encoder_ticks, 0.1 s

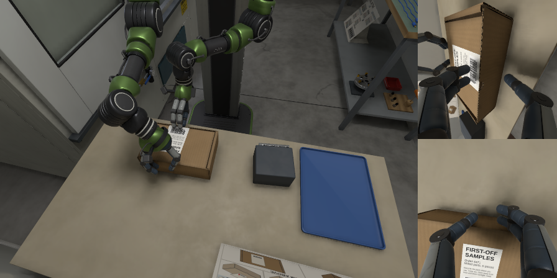R joints -7 38 51 42 -81 76, 718 -72 881, 24 5 -97, 20 -98 0, 33, tips 0 -25 145, 12 24 146, -12 24 147. L joints -40 9 92 -4 -95 38, 528 -66 871, 72 -2 -69, -69 2 -72, 60, tips 0 39 146, 12 -38 146, -12 -38 146. Torso joints 678. Base. Camera 993 152 1472, -56 -14 -82, -18 98 -4
1973,2477,2625,2521,1121,2913,33,0,-25,145,12,24,146,-12,24,147,1588,2145,3090,2002,968,2485,60,0,39,146,12,-38,146,-12,-38,146,678,0,0,2048

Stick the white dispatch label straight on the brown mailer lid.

1972,2473,2618,2523,1131,2906,32,0,-26,146,12,24,146,-12,25,146,1587,2145,3080,2002,977,2486,60,0,40,145,12,-38,146,-12,-38,146,678,0,0,2048
